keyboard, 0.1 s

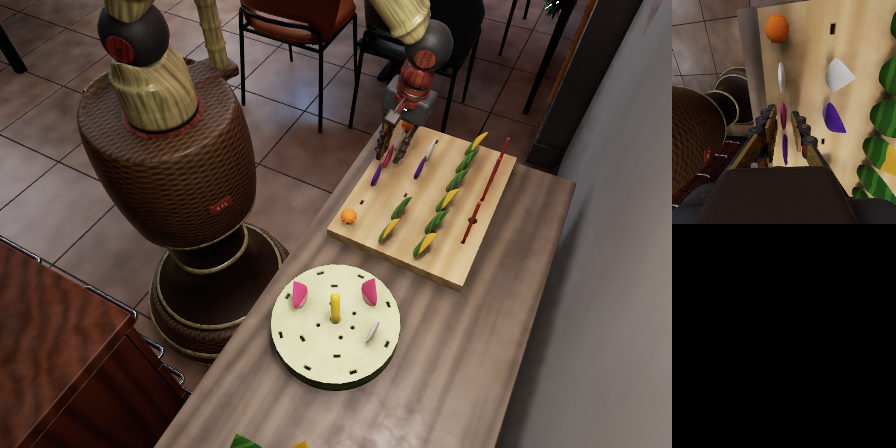R 113 746 762, -15 99 8, 87 17 -46, 23. Base. Camera 1640, -1 80 60, 100 1 0

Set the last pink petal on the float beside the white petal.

> a1 f5
